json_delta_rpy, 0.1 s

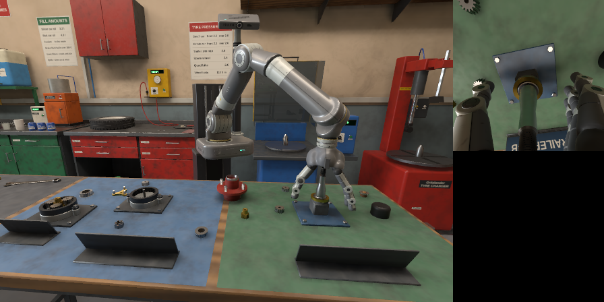R 644 163 921, 1 0 -100, 64 77 0, 145, tips 0 -83 179, 30 91 178, 0 85 180, -30 91 178. Base. Camera 1141 -370 1261, -90 34 -26, 36 93 -1

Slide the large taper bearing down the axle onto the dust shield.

{"arm": {"grip": 1.00, "thumb": {"thumb_x": 0.0, "thumb_y": -4.8, "thumb_z": -2.1}, "middle": {"middle_x": 0.0, "middle_y": 1.1, "middle_z": -0.3}}}
